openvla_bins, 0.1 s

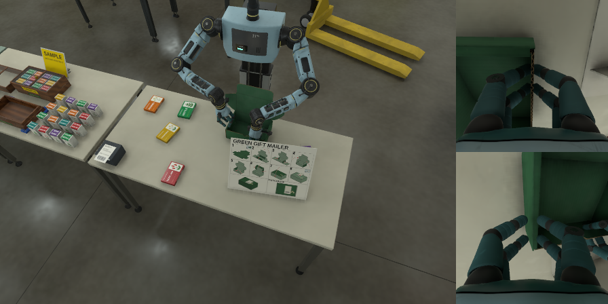R -2 -174 1687, 28 61 74, 89 12 -44, 13, tips 19 -14 131, 19 15 131, -19 16 131, -19 -14 131. L 159 -61 1652, 4 56 83, -36 78 -51, 0, tips 18 6 129, 19 -6 129, -19 -6 130, -19 6 130. Base. Camera 2190, -4 -56 -83

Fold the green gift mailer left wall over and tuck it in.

128 129 130 128 128 128 28 128 128 128 128 128 128 128 128 128 128 128 128 128 128 128 128 128 128 1 128 128 128 128 128 128 128 128 128 128 128 128 128 128 128
